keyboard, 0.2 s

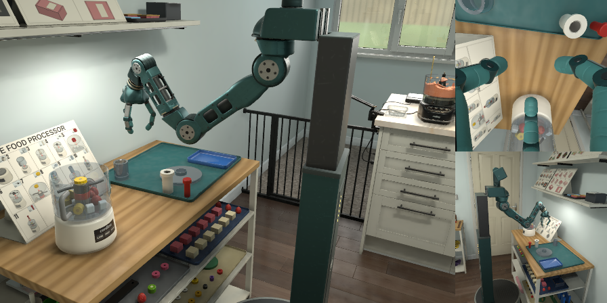R -323 432 1392, 0 100 0, 69 0 -73, 63, tips 0 -40 152, 34 20 152, -34 20 152. Base. Camera 699, 1 35 94, 100 -2 0

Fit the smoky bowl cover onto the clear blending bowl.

> d32 f20 w40 e7 x1
